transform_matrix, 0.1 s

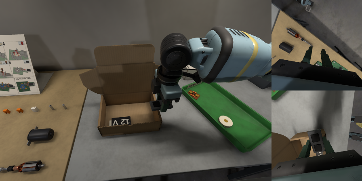R 444 -126 141, 1 0 -100, -100 -8 -1, 39. L 252 473 170, 1 1 -100, -42 91 0, 30. Base. Head -5 46. Camera 178 -7 498, 69 -6 -72, -9 -100 0
right matrix: 0.075 -0.997 0.005 0.444 -0.997 -0.075 -0.001 -0.126 0.001 -0.005 -1.000 0.141; gripper: 0.039
left matrix: -0.909 -0.417 0.008 0.252 -0.417 0.909 0.009 0.473 -0.011 0.004 -1.000 0.170; gripper: 0.030
base: 0.000 0.000 0.000
head: -0.088 0.804

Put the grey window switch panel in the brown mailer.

right matrix: 0.035 -0.999 0.006 0.448 -0.999 -0.035 0.002 -0.079 -0.002 -0.006 -1.000 0.133; gripper: 0.000
left matrix: -0.909 -0.417 0.009 0.252 -0.417 0.909 0.007 0.473 -0.012 0.003 -1.000 0.170
